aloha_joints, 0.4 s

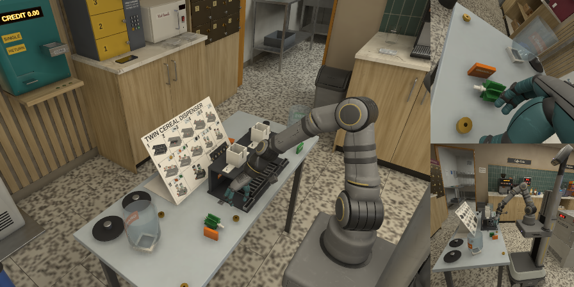R joints 58 24 49 124 35 29 -98, 432 22 91, 0 1 -100, 58 81 0, 40, tips 12 13 104, 20 65 105, 5 66 105. Torso joints 476. Base. Camera 32 694 887, 49 -66 -57, -81 -59 -1
[1.007, 0.417, 0.848, 2.172, 0.619, 0.512, -1.706, 0.50, 0.012, 0.013, 0.104, 0.020, 0.065, 0.105, 0.005, 0.066, 0.105, 0.476, 0.000, 0.000, 0.000]

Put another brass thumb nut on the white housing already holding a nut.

[0.942, 0.532, 0.816, 2.150, 0.545, 0.479, -1.760, 0.50, 0.012, 0.013, 0.104, 0.020, 0.066, 0.105, 0.006, 0.066, 0.105, 0.476, 0.000, 0.000, 0.000]
